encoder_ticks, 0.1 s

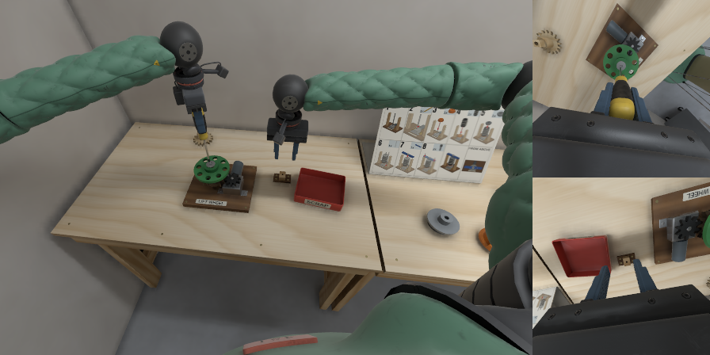R joints 83 59 -95 124 -99 83 -90, 630 -251 197, 0 0 -100, 41 91 0, 42. L joints 83 27 -81 105 -95 98 -13, 722 -23 300, -1 2 -100, -100 0 1, 29. Torso joints 764. Base. Head -18 49. Camera 139 -28 719, 62 -20 -76, -31 -95 0
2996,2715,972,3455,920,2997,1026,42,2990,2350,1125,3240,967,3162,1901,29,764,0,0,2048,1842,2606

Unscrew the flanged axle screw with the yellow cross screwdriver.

2996,2714,972,3455,920,2997,1026,42,2997,2352,1117,3242,969,3153,1564,0,764,0,0,2048,1843,2605
